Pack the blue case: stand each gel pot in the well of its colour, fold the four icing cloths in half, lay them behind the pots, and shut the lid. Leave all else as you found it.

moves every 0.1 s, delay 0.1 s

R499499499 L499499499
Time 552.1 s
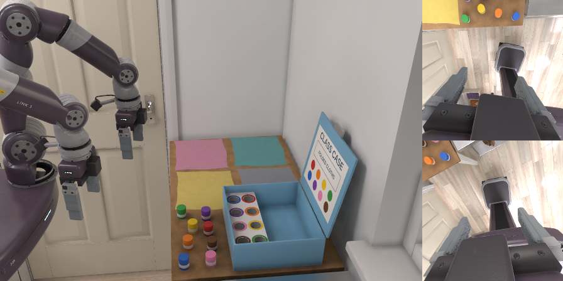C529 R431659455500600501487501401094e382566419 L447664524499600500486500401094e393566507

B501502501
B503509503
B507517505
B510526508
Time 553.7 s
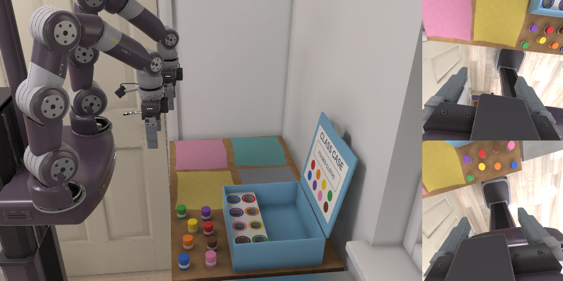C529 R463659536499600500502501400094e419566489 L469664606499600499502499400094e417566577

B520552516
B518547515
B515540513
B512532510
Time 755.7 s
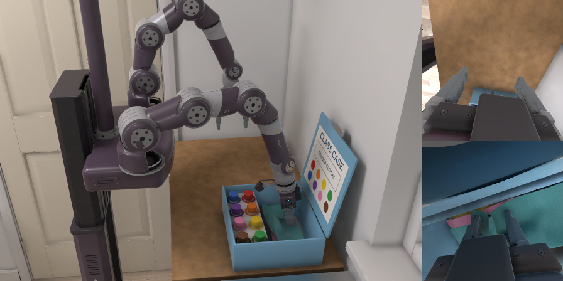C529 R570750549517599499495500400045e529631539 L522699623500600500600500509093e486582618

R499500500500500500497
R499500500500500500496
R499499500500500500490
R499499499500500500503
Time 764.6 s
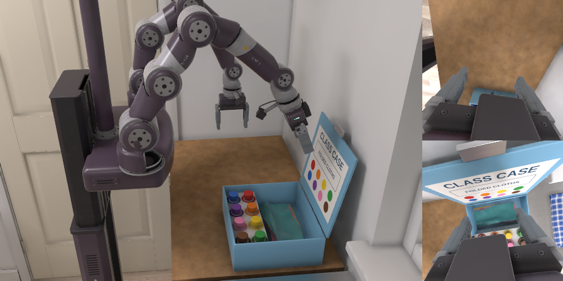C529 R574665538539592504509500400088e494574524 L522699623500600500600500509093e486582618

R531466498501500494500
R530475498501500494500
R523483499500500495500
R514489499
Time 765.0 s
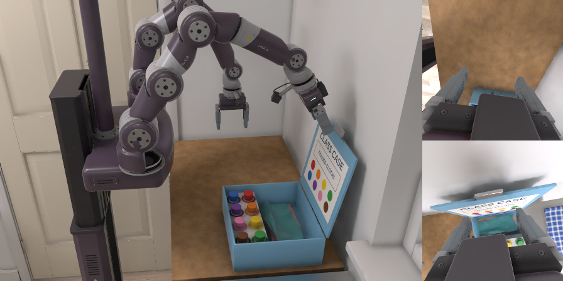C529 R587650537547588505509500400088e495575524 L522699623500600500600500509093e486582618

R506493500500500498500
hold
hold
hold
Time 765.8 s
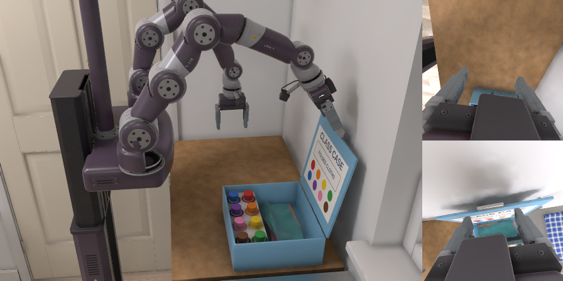C529 R592649538550587504509500400082e498577524 L522699623500600500600500509093e486582618

R509514502
R507512502
R505509501
R504508501500500499497
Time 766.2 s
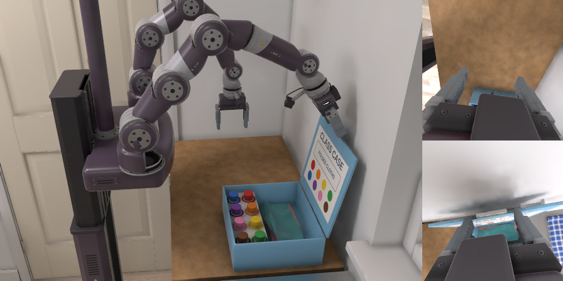C529 R596655539549587504509500400079e503581525 L522699623500600500600500509093e486582618

R502505501
R501503500
R500501500
hold
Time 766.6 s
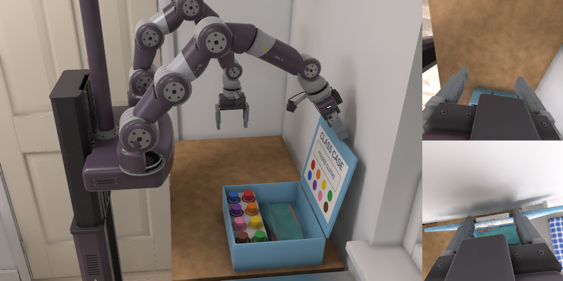C529 R598658539550587504509500400076e505582525 L522699623500600500600500509093e486582618

hold
R499499500500500500496
hold
R499500499500500500496
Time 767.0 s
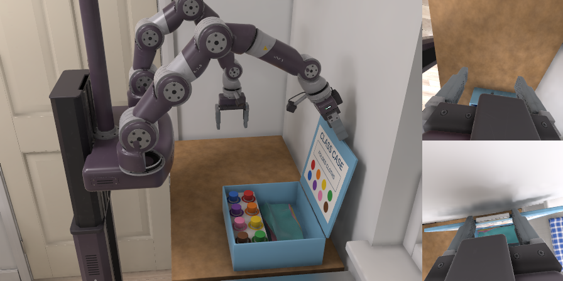C529 R598658539550587504509500400072e505582525 L522699623500600500600500509093e486582618

hold
R499499499500500500496
hold
R499499499500500500496
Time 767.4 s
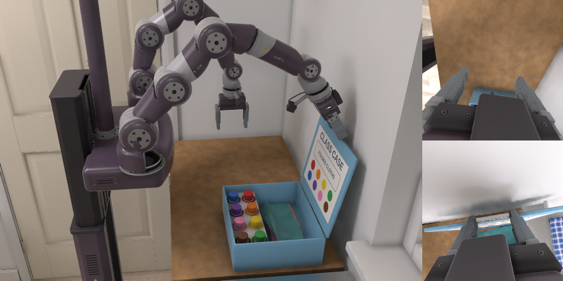C529 R598658539550587505509500400064e505582525 L522699623500600500600500509093e486582618

hold
R499499500500500500496
hold
hold
hold
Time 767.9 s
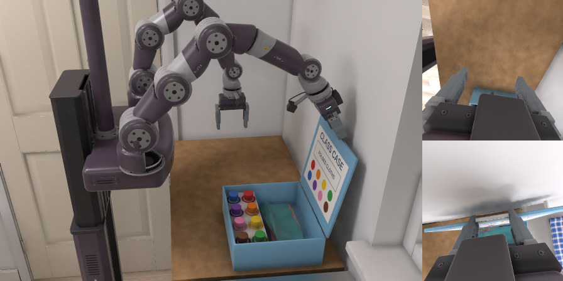C529 R598658539549587505509500400060e505582525 L522699623500600500600500509093e486582618

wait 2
R495499500
R491498499
R486498499499500501500
R482497499499500502500
R478497499499500503500
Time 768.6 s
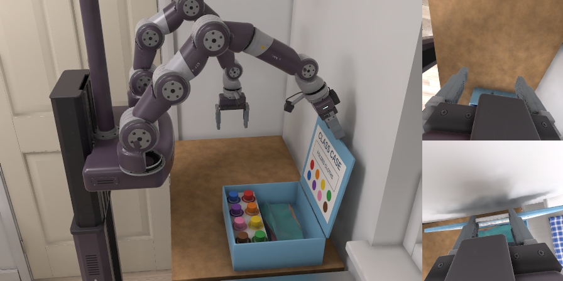C529 R595658539550587505509500400060e503580525 L522699623500600500600500509093e486582618

R476498498500499503500
R473499498500499504500
R470499498499500504500
R469501498499500504500
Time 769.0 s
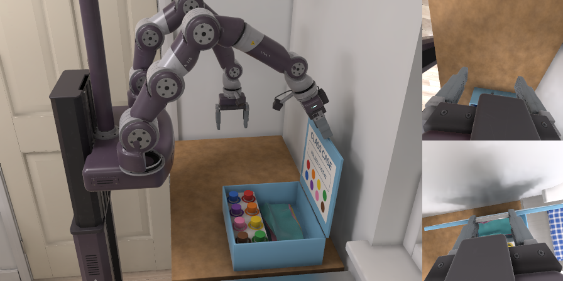C529 R585657538546588505509501400060e496576524 L522699623500600500600500509093e486582618

R469502498499500504500
R469503498499499504500
R470504498499499504500
R470505498499500504500
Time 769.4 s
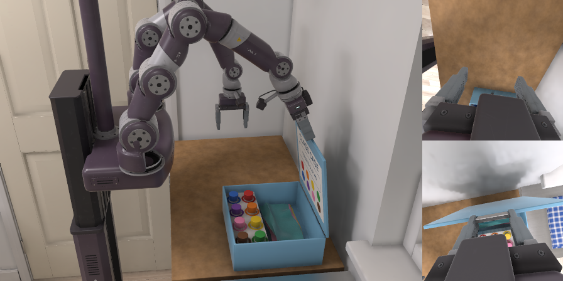C529 R573658536542591504509501400060e488571523 L522699623500600500600500509093e486582618

R470506499499500504500
R471508499499499504500
R471509499499499504500
R472510499499500503500
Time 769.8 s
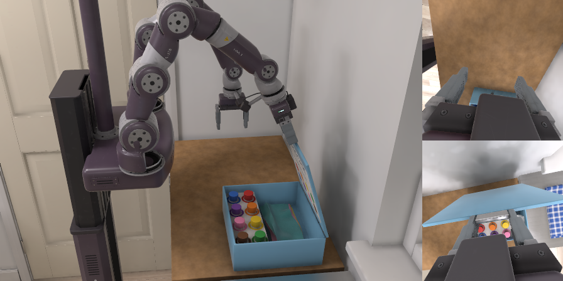C529 R560661535538593504509500400060e482569522 L522699623500600500600500509093e486582618

R473511499499500503500
R474512499500500504500
R476512500500500504500
R479511500
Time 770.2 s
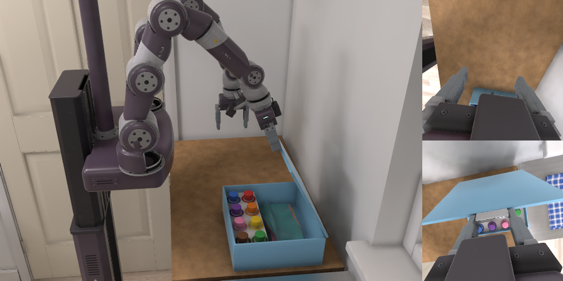C529 R549666534533594503509500400060e477567522 L522699623500600500600500509093e486582618

R484510500499500502500
R488507501
R492505501500499502500
R495502501500499501500
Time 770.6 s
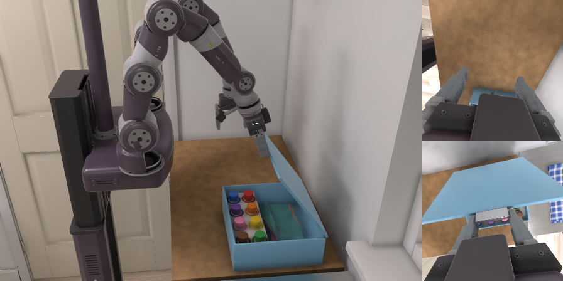C529 R542670533530595503508500400060e475567521 L522699623500600500600500509093e486582618

hold
hold
R500499502
R499499502
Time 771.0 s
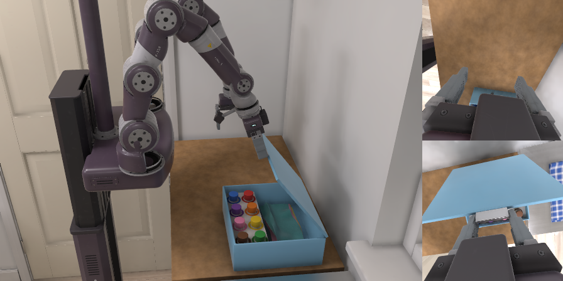C529 R541671533529596503509500400060e475567521 L522699623500600500600500509093e486582618

R497501502
R494503501499500501500
R490506501
R487509501499500502500
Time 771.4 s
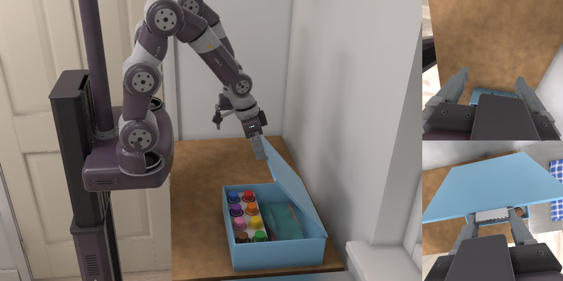C529 R539672533529596503509500400060e475567521 L522699623500600500600500509093e486582618

R485512501500499502500
R483514501500499503500
R482517501499500503500
R481520501499500503500
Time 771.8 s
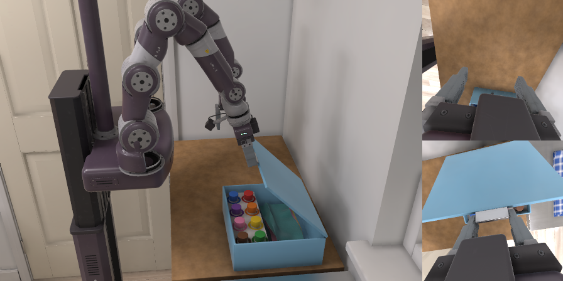C529 R532678532526597503509501400060e475567522 L522699623500600500600500509093e486582618

R481521501499500503500
R481522501499499504500e508509503 Le501500500
R483522501500499504500
R484523502500500503500
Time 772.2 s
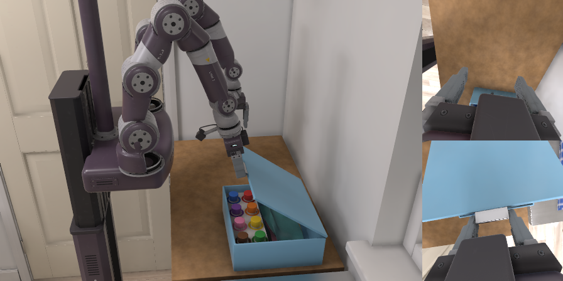C529 R524688531521598502509500400060e479570523 L522699623500600500600500509093e486582618

R485523502499500503500
R486524502499500504500
R487525502499500504500
R488525502500499503500
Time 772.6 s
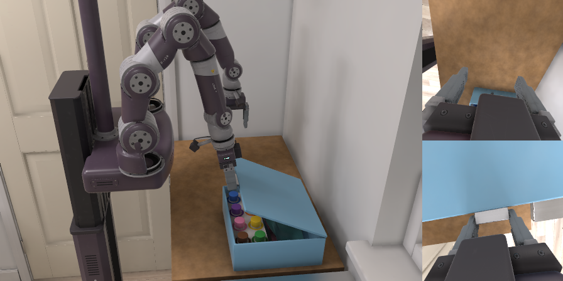C529 R518699531516599501509500400060e485576524 L522699623500600500600500509093e486582618

R490525502500499503500
R491524502500500503500
R493523502500500502500
R494522502500500502500
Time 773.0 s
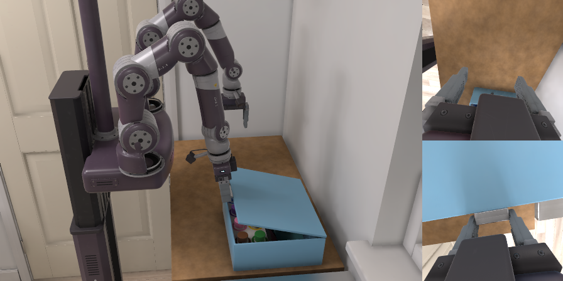C529 R514710531512599501509500400060e487585525 L522699623500600500600500509093e486582618

R495519502500500503500
R496518502
R497516502499500502500
R498514502
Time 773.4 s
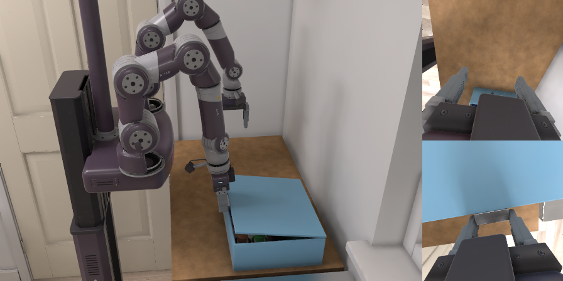C529 R512719530509600501509500400060e490593526 L522699623500600500600500509093e486582618

R498513502500500501500
R499511502500500501500
R499508502500499502500
R500507502
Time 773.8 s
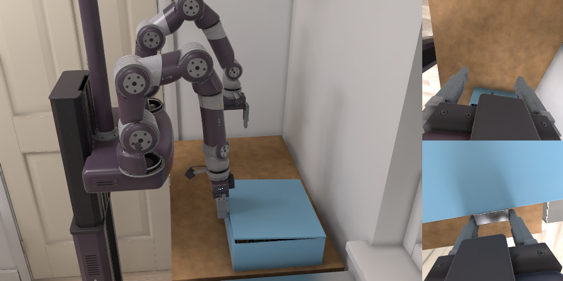C529 R511725530507600501509500400060e492599526 L522699623500600500600500509093e486582618

R500506502
R500504502
R500503502
R500502502
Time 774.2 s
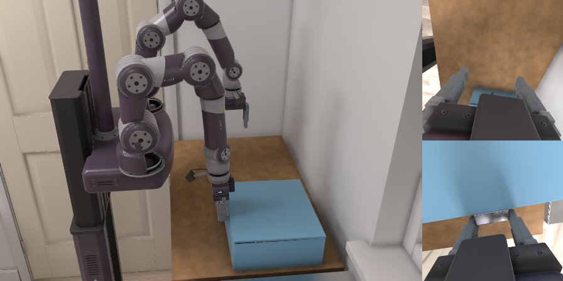C529 R511727530506600500509500400060e494602527 L522699623500600500600500509093e486582618

hold
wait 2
R500500502500500500500
hold
R500500502
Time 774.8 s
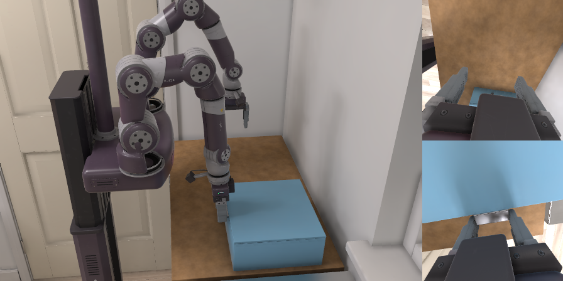C529 R511728530505600500509500400060e494603527 L522699623500600500600500509093e486582618

hold
hold
R500499502500499500525
hold
hold
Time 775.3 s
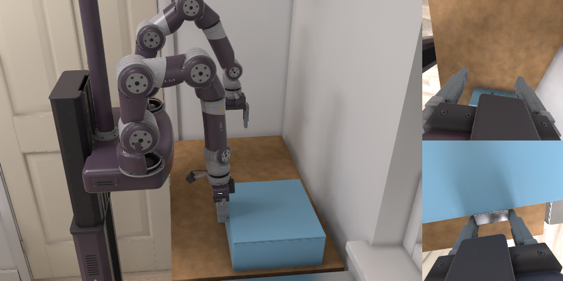C529 R511728530505600500509500400060e494603527 L522699623500600500600500509093e486582618

hold
R499499500
R500495499 L499499499
R500490499
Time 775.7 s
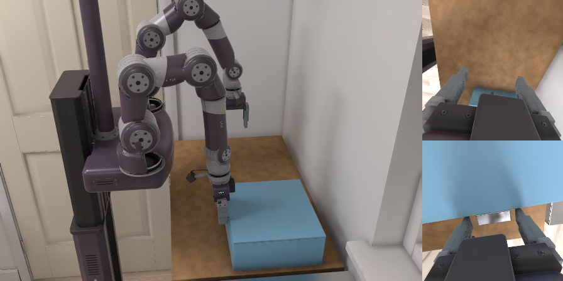C529 R511728531505600500510500400085e495603527 L522699623500600500600500509093e486582618

R500484500
R501479500500501500503
R501472500
R502467500
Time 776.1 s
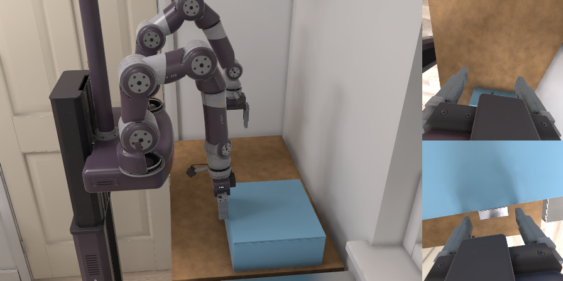C529 R512722531505600500509500400088e495596527 L522699623500600500600500509093e486582618

R502466500
R502468500
R502470500
R501472500
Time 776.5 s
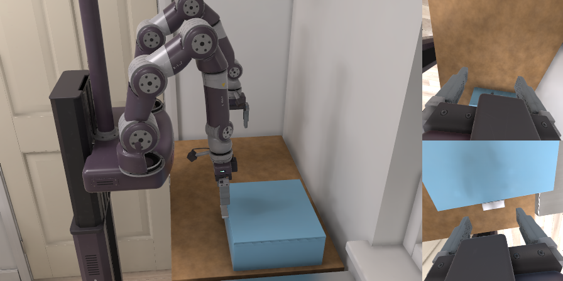C529 R513708531506600500509500400088e496582527 L522699623500600500600500509093e486582618

R500475500
R499481500
R499488500
R500494500
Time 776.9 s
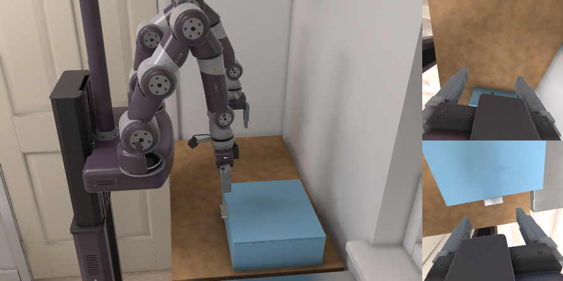C529 R513697531505600500509500400088e489573526 L522699623500600500600500509093e486582618

hold
hold
hold
hold
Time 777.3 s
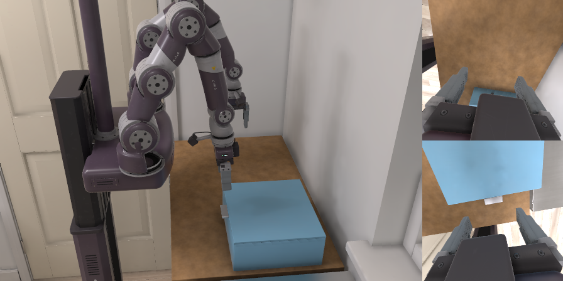C529 R514696531505600500509500400088e488573525 L522699623500600500600500509093e486582618

hold
hold
hold
hold
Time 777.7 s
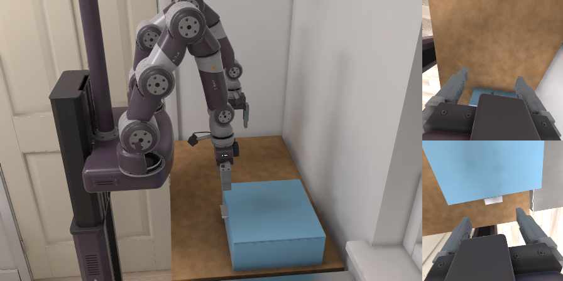C529 R514696531505600500509500400088e488573525 L522699623500600500600500509093e486582618

hold
hold
hold
hold
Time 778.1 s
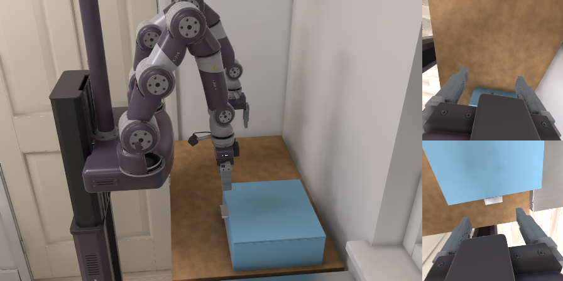C529 R514696531505600500509500400088e488573525 L522699623500600500600500509093e486582618

hold
hold
hold
hold
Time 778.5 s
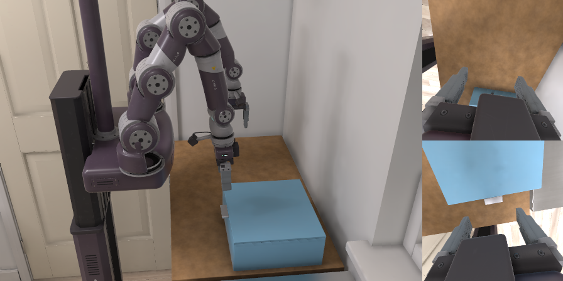C529 R514696531505600500509500400088e488573525 L522699623500600500600500509093e486582618

done
